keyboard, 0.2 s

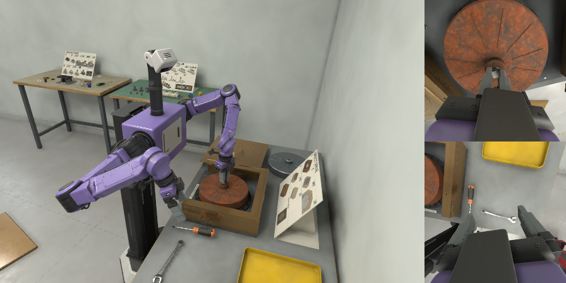R -88 664 737, 37 93 3, 8 0 -100, 94. L 88 826 1132, 0 100 0, -74 0 -67, 16. Base. Camera 941, 2 47 88, 100 -3 0

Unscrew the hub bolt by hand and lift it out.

L> q24 x16
